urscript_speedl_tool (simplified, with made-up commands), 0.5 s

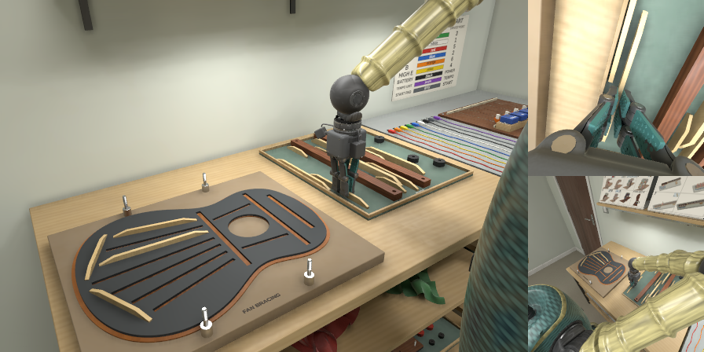R 187 471 882, 1 100 0, 84 0 54, 6. Base. Camera 501, -1 45 90, 100 2 0

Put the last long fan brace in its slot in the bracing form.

speedl(in_tool([-0.009, -0.070, -0.109, 0.00, 0.00, -0.28]), a=5)
rq_move(254)
set_base([0.000, 0.000, 0.000])
